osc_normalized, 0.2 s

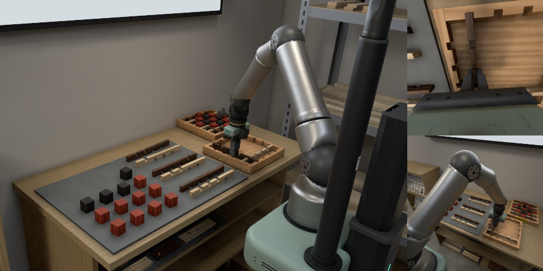R 503 -241 830, 0 0 -100, 2 -100 0, 11. Camera -338 930 1530, 60 -69 -40, -74 -67 6

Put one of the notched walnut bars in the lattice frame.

[-0.001, 0.001, -0.016, 0.000, 0.000, 0.000, 1.00]
